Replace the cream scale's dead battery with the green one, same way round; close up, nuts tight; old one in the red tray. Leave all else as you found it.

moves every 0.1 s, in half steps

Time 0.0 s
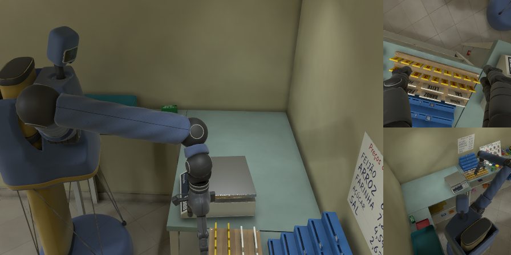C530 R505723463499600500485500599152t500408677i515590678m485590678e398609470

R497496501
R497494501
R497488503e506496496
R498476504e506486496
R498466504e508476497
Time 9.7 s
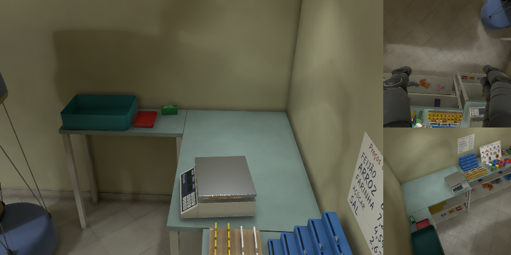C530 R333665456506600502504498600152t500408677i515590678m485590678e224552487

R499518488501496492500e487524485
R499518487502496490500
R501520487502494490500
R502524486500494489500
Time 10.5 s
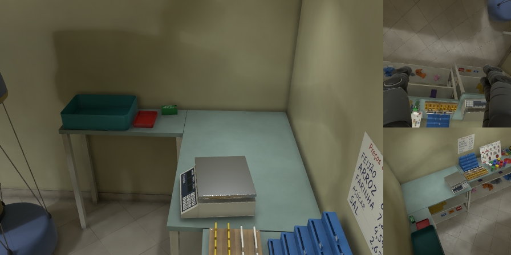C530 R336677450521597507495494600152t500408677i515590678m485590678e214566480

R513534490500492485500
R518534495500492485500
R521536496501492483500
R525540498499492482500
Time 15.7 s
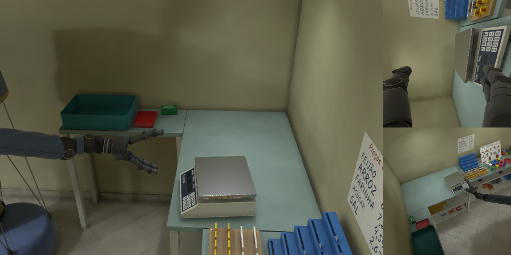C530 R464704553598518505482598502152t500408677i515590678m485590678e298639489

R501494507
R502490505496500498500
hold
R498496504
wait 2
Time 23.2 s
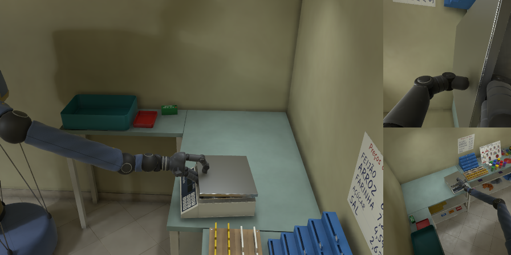C530 R521725557599510504490599499000t500526642i515547679m485547679e339662537

hold
hold
R498480504
R498458504
R496426505
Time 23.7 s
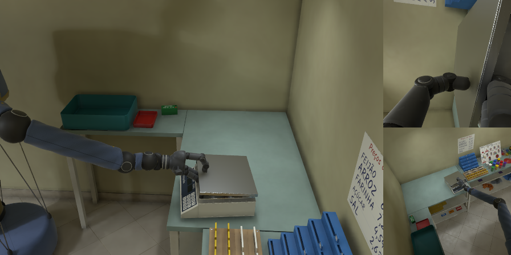C530 R521722557599511504489599499000t500529641i515550680m485550680e338660535

R491406511
R473422541500502496500
R454460576e494480484
R445492596499502497500
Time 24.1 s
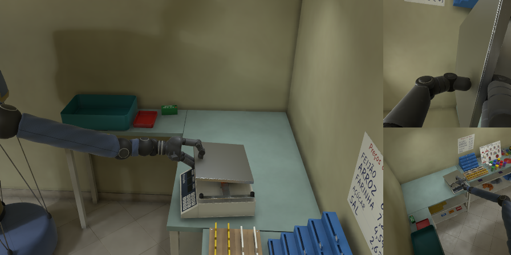C530 R516709565599511503489599499000t500529640i515551680m485552680e335651527

R447498597499504497500
R447506597501504498500
R444504598502504496500
R444502598500504496500e510512517
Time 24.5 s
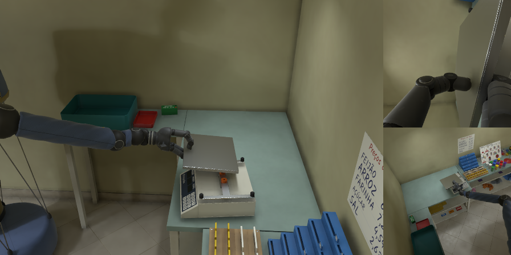C530 R504710584599511500489599499000t500530640i515552680m485552680e334650526

R444504598500504496500e514512523
R445504600e517514527
R444506598500504496500
R445504596
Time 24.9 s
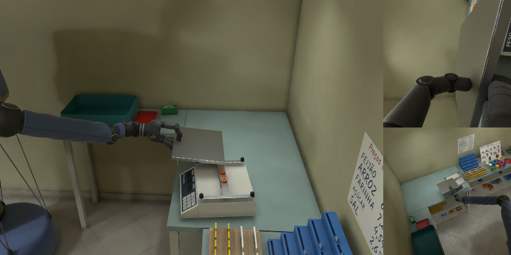C530 R492712604599510497490600499000t500531639i515553680m485553680e337651529

R444504598499504497500
R447504590502504496500
R452504584502504496500
R459502574500504496500e526508546
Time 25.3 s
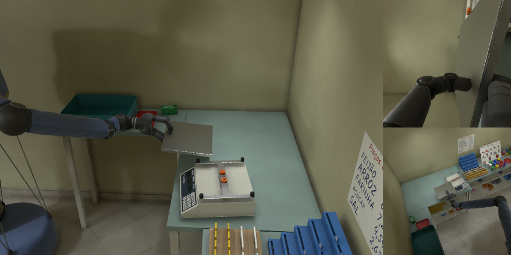C530 R481714622599510494490600500000t500530639i515553680m485553680e340654536

R465500565e525502544
R470500553
R475500542499502497500
R485498524
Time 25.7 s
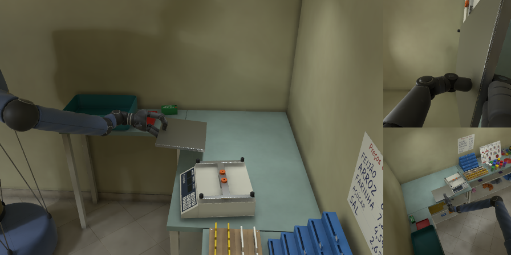C530 R474715633599509493491600499000t500531638i515553680m485553680e344653543

hold
hold
hold
R501530503501500494500
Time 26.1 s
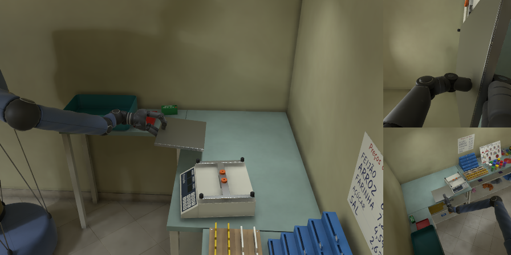C530 R474715633599509492491600499001t500530639i515553680m485553680e345653543

R505566504500500489500
R504592506499500488500
R505594504499500488500
R501592503
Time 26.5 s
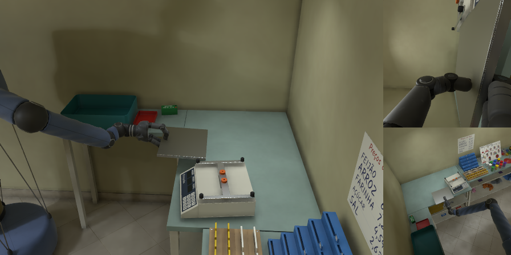C530 R475732634600503493497600499000t500530638i515553680m485553680e347663554

R499582502501502494500
R497566501e496554540
R497554503e493542530
R499538502e493532521
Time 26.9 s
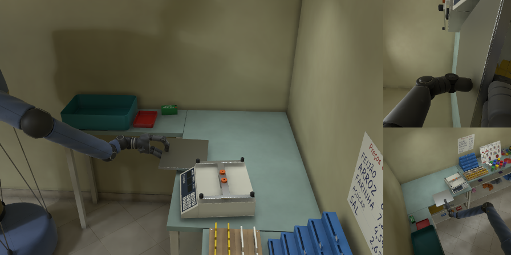C530 R476748634600501492499600500000t500531638i515554680m485554680e347673562

R497528503
R497510501
hold
hold
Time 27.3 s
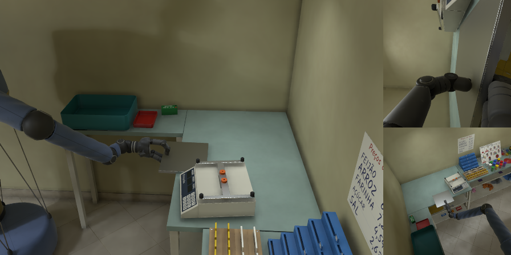C530 R476752634600501492499600500000t500530638i515553680m485553679e346676564

R498496504500500500500
hold
hold
Rt500495507i500510500m500510500
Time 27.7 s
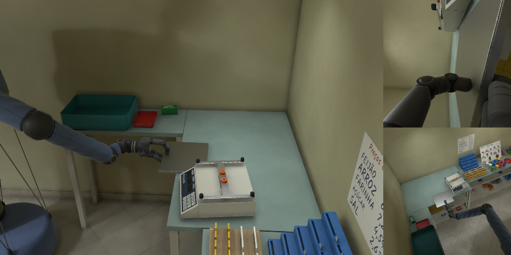C530 R476752634600501492499600500000t500531638i515553680m485553680e346676564

R497494501t500474532i500524499m500524499
Rt500464535i500532495m500532495
Rt500459531i500533492m500533492
R497500501t500480512i500513497m500513497
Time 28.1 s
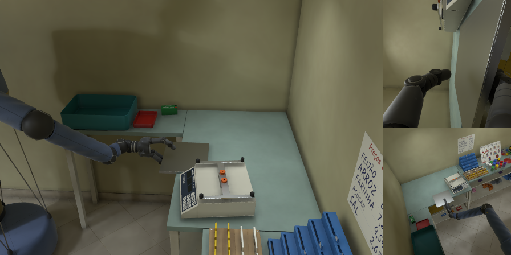C530 R476752634600501492499600500072t500492676i515587675m485587675e346676564

Rt500498500i500494501m500494501
R498498504t500507496i500485504m500485504
R498496504t500507496i500487503m500487503
Rt500504497
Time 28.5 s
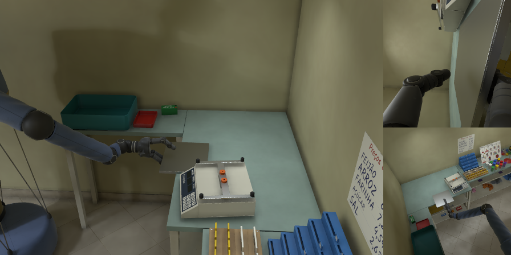C530 R476752634600501492499600500056t500497673i515575678m485575678e346676564

hold
Ri500498500m500498500
hold
R492496503
R467500505e483522484
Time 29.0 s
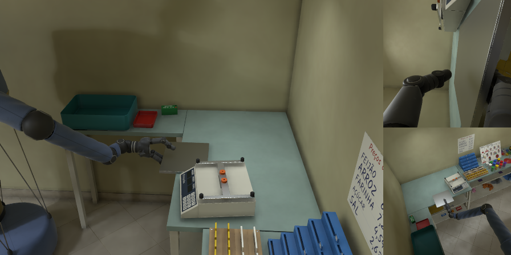C530 R475752634600501492499600500051t500498671i515572678m485572678e346676564

R439504506e476530474
R414506506500500500500e472538470
R408500510e469542471
R410500511e462554472
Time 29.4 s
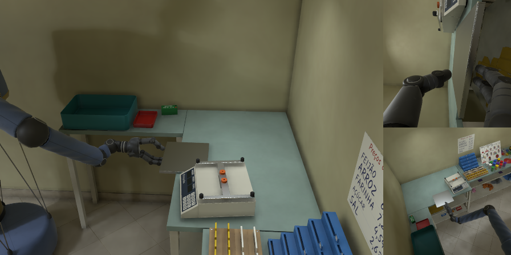C530 R460753635600502492498600500051t500498671i515572678m485572678e341682557

R423500506e460558476
R453500503e473542488
R482498501e488520497
hold
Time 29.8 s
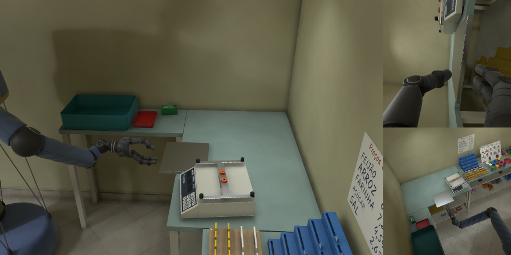C530 R449753635600502492498600500051t500498671i515572678m485572678e336690554

hold
R492458503504494500500t500480505i500496500m500496500
R487418501513486501500t500475506i500488500m500488500
R484386497518480504500t500479504m500488500e486418402
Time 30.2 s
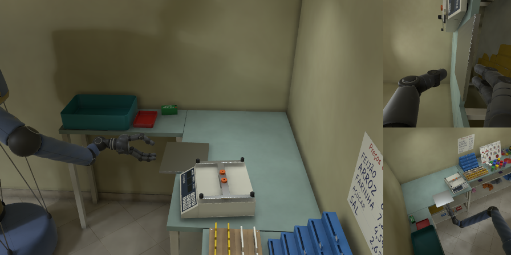C530 R448745636600502496498600504062t500483675i515568678m485568678e336685548

R477378492522474505500i500488500m500488500e475404387
R468380484526472509500i500488500m500488500e456402372
R456390470529472513500i500488500m500488500e435402360
R442414457531474520500i500488500m500488500e419408362
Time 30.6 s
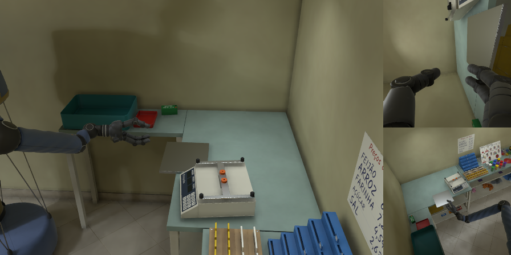C530 R442722632599508515489597521056t500474677i515553678m485552678e328665523

R435438445531476524500i500488500m500488500e402414365
R428458436531480529500i500488500m500488500e394420377
R421474426530486535500i500488500m500488500e388422388
R413486418532490542500i500488500m500488500e376424393
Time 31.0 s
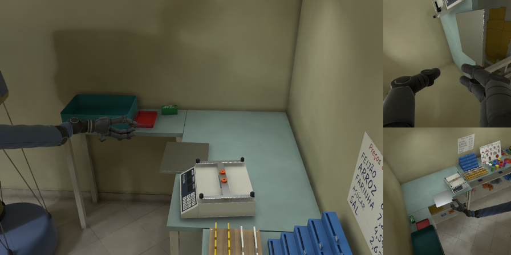C530 R428713619593522530467585540042t500473676i515538678m485538678e308649497

R409492414532496547500i500488500m500488500e375426406
R408494412532502551500t500502500i500499500m500499500e380426421
R409494414531508553500t500501500i500499500m500499500e385430432
R410494412529512554500i500498500m500498500
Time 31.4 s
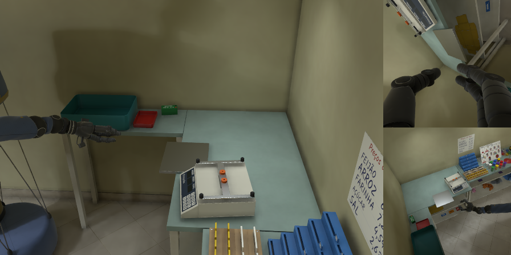C530 R409713601582545537442558558034t500475676i515531678m485531678e284635480

R409496414525518552500t500504499i500493499m500493499
R409494414522524553500t500499500i500495500m500495500
R409494414521530557500t500502499i500498499m500498499
R411494413517536560500t500497500i500499500m500499500
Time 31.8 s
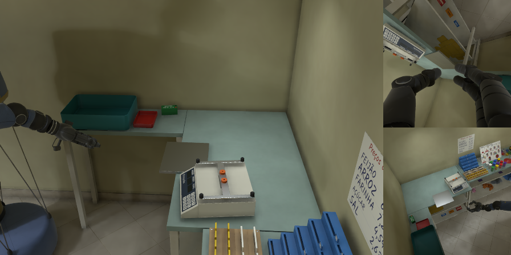C530 R390713582566566534438523575028t500476676i515526678m485526678e264627472

R411496415515542561500
R410494417509548563500t500498501e482460496
R410496417503554563500e507454505
R412494416498556560500
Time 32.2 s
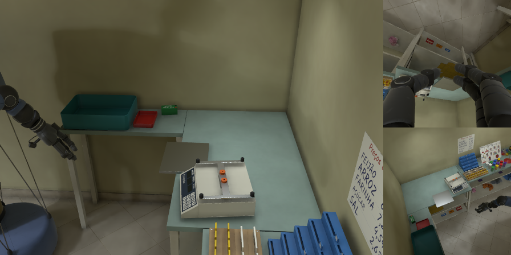C530 R371713564543587522463494593029t500474677i515525678m485525678e258619470

R414496417492558558500
R414496421488556552500
R422496429489550541500
R430496435490544533500e496484498
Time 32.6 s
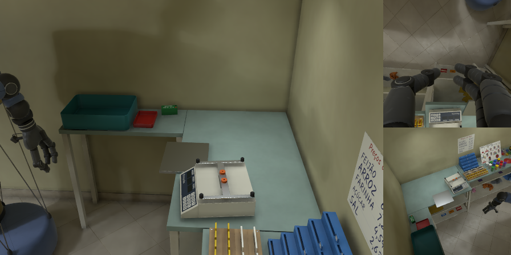C530 R354713546516598506504493600029t500474677i515525678m485525678e259615471

R439498445493538525500e491474500
R447498453496532520500e483472499
R456496461495524515500e483478499
R467496470495518511500
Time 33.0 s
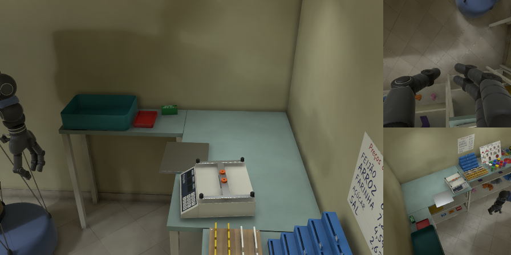C530 R342713535503600501527498596029t500474677i515525678m485525678e255610470

R482496486498510505500
hold
hold
hold
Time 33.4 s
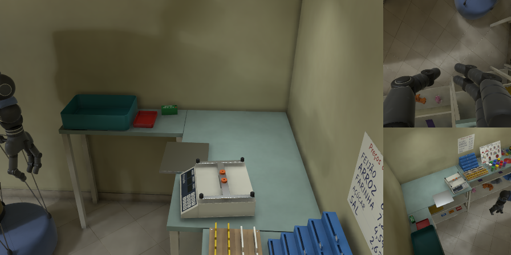C530 R340713533501600500531500595029t500474677i515525678m485525678e255610470

B502499501
B506496504
B512491507
B518487511
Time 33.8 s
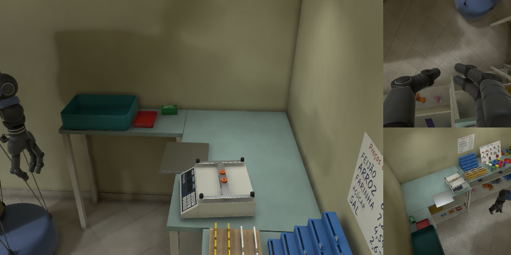C530 R344713533501600500530500595029t500474677i515525678m485525678e259610469

B524483515
B530480519
B536476522
B541472525
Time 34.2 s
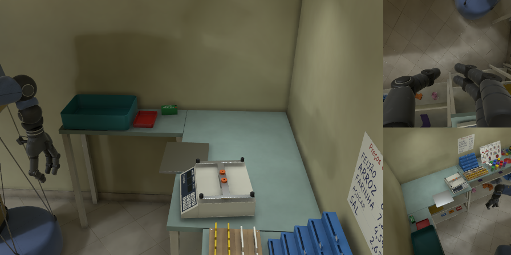C530 R363713531501600500525500597029t500474677i515525678m485525678e282610463

B544470527
B548468529
B552465532
B556463534
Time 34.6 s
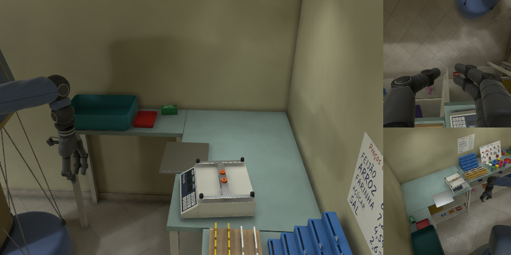C530 R393713530501600500517500599029t500474677i515525678m485525678e318610455

B558462535
B560460536
B561459538
B560460537
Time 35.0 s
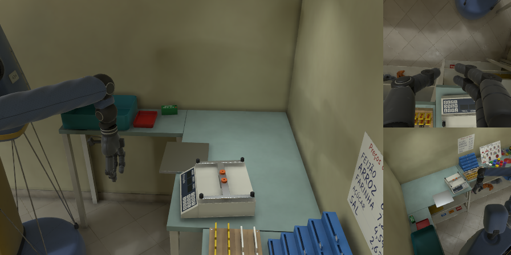C530 R431713532500600500506500600029t500474677i515525678m485525678e364610450

B561460537
B560461536
B558462536
B557462535
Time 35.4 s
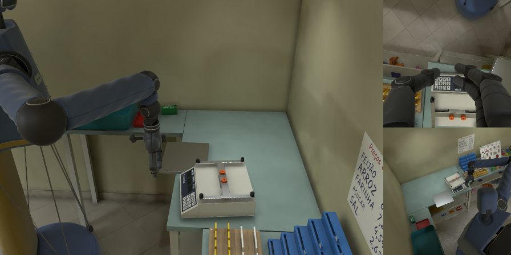C530 R468713539500600500495500600029t500474677i515525678m485525678e411610450

B554464533
B551466531
B546469529
B542471526
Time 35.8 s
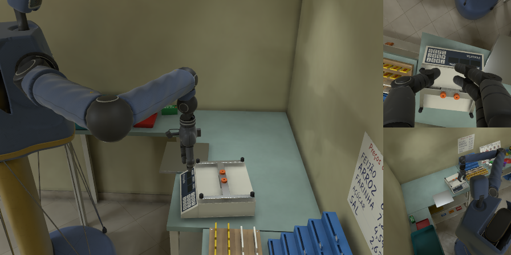C530 R500714548500600500486500599029t500474677i515525678m485525678e451610454

B538474523
B533478520
B527482516
B521485513
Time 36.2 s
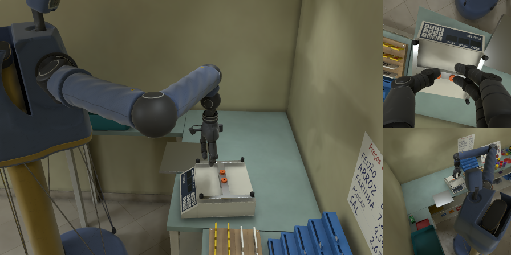C530 R520713555500600500480500598029t500474677i515525678m485525678e477610459

B516489510
B509494506
hold
hold
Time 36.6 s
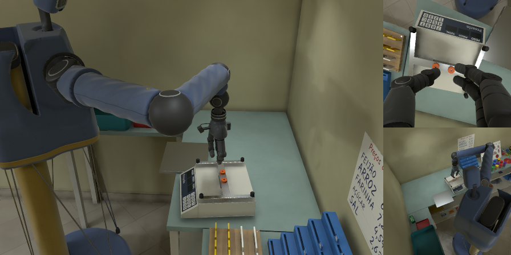C530 R527713558500600500478500598029t500474677i515525678m485525678e485610460

hold
hold
hold
R512520483500516500500
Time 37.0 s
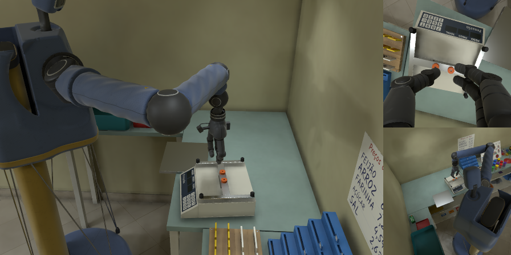C530 R526713558500600500478500598029t500474677i515525678m485525678e485610461

R523540468500532500500
R527552459500536500500
R527552459500534500500
R518552473500526500500
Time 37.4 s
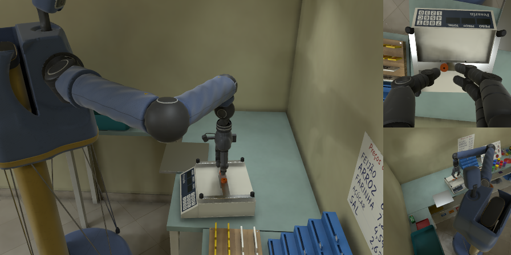C530 R532724550500600500502500600029t500474677i515525678m485525678e483615458

R508548486498514499500
R502544495499506497500e502510501
R498534499501502498500e500504500
R497524501e503506503
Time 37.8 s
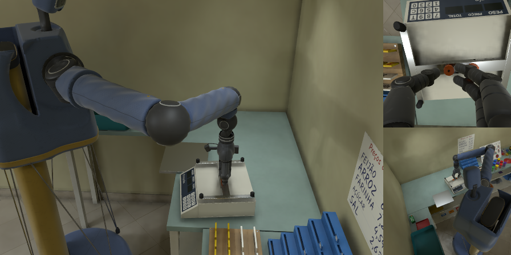C530 R534734548500600500509500600029t500474677i515525678m485525678e484617459

R497516501
R497508501
hold
hold
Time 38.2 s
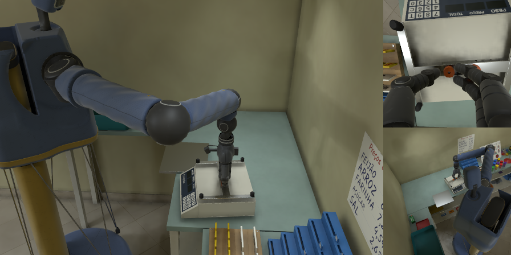C530 R534735548500600500509500600029t500474676i515525678m485525678e484617459

R497502503t500504500i500496500m500496500
R496500505500496500500
R496498505500494500500t500505500i500496500m500496500
R497498503503492499500t500505500i500496500m500496500
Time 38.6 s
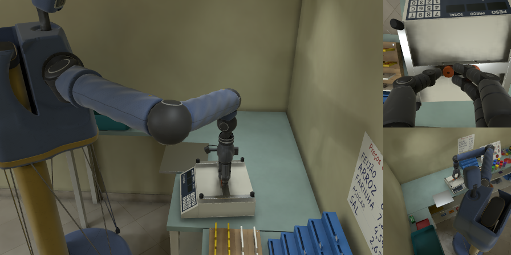C530 R534735549500600499506501600021t500477676i515521678m485521678e485617460

R497498503503488499500t500504500i500496500m500496500
R497498503500482500500t500501500i500499500m500500501
R498500504500466500500t500505498i500496499m500497499
R499500502500446500500t500511495i500492497m500492497
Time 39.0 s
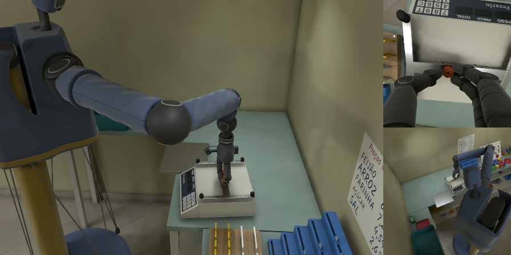C530 R534735549500600499487500599017t500480676i515520678m485518678e485617459

R497498501500424500500t500516493i500488495m500489495e498498499
R497498501500410500500m500491496
R499496502500404500500t500514495i500489497m500491497
R498496504500402500500e499498497
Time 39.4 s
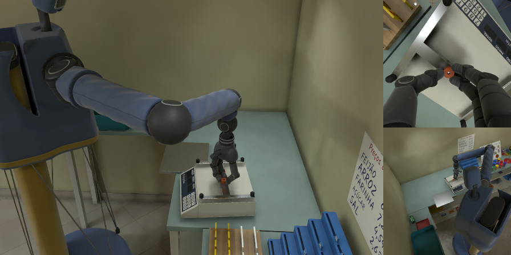C530 R534735549500600500429500571012t500482675i515518677m485516677e485617459

R497496503500410500500
R497498501500444500500i500489496
R497498501
hold
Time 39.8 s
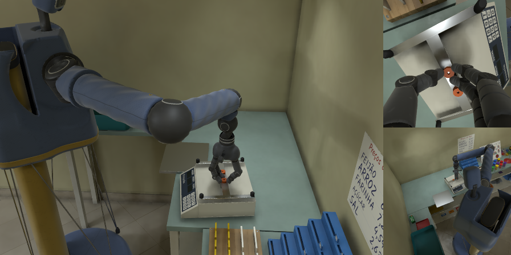C530 R534735549499600500410500543012t500482675i515518677m485516677e485617460

R496498500501500498500
hold
hold
R496496500500502500500t500510496i500492497m500493497
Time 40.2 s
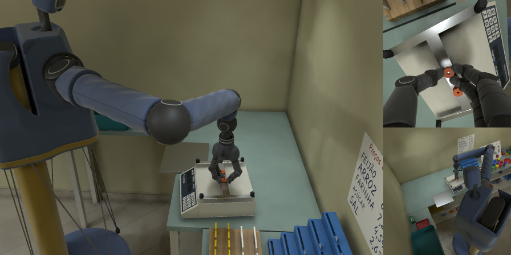C530 R534735549500600500410500543012t500482675i515518677m485516677e484617459

R496492498500504500500t500504499i500497499m500498499
R496490498500506500500t500499500i500501500m500501500
R496490500500514500500t500498500i500502500m500502500
R496490500500546500500t500497500i500502500m500502500e501496503
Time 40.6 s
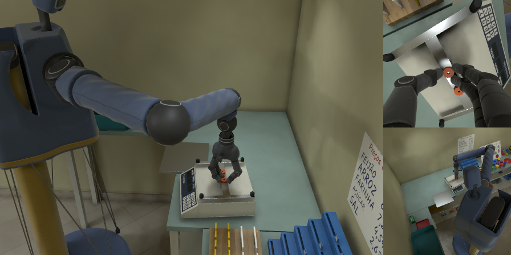C530 R534734549500600500414500551017t500480676i515519677m485519677e484617459

R496494500500578500500i500502500e501496503
R497496501500594500500i500501500
R497496501500596500500
R497496501500596500500m500501500
